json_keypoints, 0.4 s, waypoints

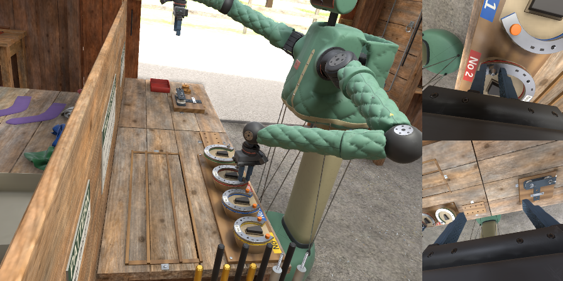R 755 -268 1370, 0 0 -100, 0 -100 0, 110. L 506 433 934, 0 0 -100, 99 14 0, 24. Base. Camera 977 1530 1664, -24 -86 -44, -97 19 15
{"right": {"points": [755.8, -268.2, 1490.2, 755.5, -203.5, 1370.0, 755.5, -333.5, 1370.3]}, "left": {"points": [506.7, 432.8, 1054.5, 528.3, 435.9, 934.4, 484.5, 429.8, 934.5]}, "base": [0.0, 0.0, 0.000]}

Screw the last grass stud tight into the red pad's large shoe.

{"right": {"points": [756.2, -268.2, 1489.9, 756.0, -203.4, 1369.8, 756.0, -333.4, 1370.0]}, "left": {"points": [506.6, 433.1, 1054.6, 517.5, 452.0, 934.6, 495.9, 413.5, 934.7]}, "base": [0.0, 0.0, 0.001]}
